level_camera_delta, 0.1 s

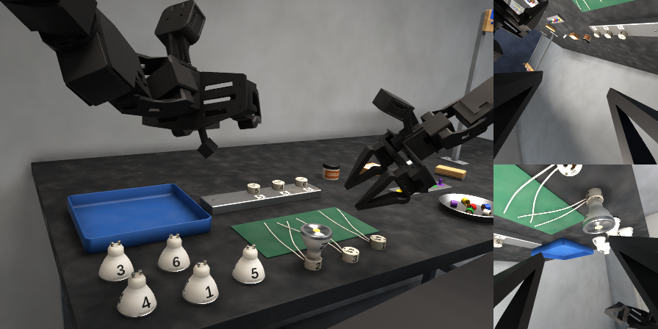R 189 227 638, -74 67 6, 4 12 -99, 66. L -9 109 576, 51 29 81, -86 25 45, 66. Camera 347, 2 29 96, 100 -6 0

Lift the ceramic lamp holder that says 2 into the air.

R497520491498488506500 L502499518511521498500
